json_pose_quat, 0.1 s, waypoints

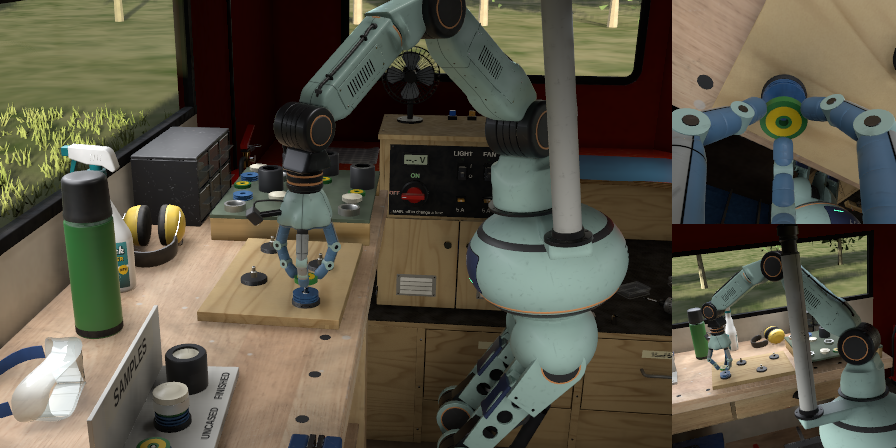R 370 433 77, 1 0 -100, 3 -100 0, 33, tips 0 -25 146, 21 12 146, -22 12 146. Base. Camera 184 1693 609, 10 -94 -33, -99 -11 0
{"arm": {"position": [0.370, 0.433, 0.077], "rotation": [0.001, 1.000, 0.017, 0.004], "gripper": 0.033, "thumb": [0.000, -0.025, 0.146], "index": [0.021, 0.012, 0.146], "middle": [-0.022, 0.012, 0.146]}, "base": [0.000, 0.000, 0.000]}

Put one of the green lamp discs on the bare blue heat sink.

{"arm": {"position": [0.371, 0.433, 0.063], "gripper": 0.018, "thumb": [0.000, -0.019, 0.144], "index": [0.013, 0.007, 0.143], "middle": [-0.013, 0.007, 0.143]}, "base": [0.000, 0.000, 0.001]}
